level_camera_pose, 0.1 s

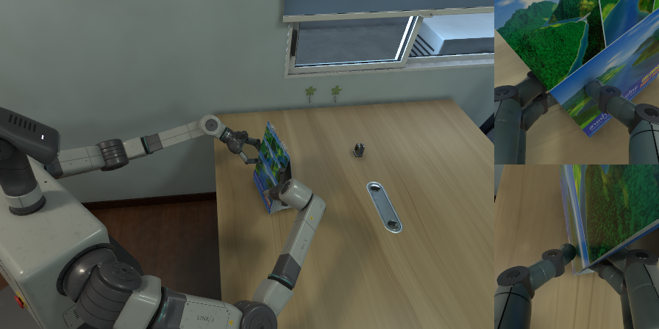R 98 936 734, -18 75 63, 98 6 21, 4, tips 0 -9 145, 12 11 147, -12 11 147. L 51 908 886, 82 54 -18, -35 23 -91, 20, tips 0 18 144, 12 -18 147, -12 -19 147. Camera 1059, 0 73 68, 100 0 0
R525734433482575563598506521004t500500500i500500500m500500500 L513727471582554482465523409020t500500500i500500500m500500500

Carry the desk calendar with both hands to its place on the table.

R525734433482575563598506521015t500491500i500507500m500507500 L513727471582554482465523409032t500509501i500492500m500493500
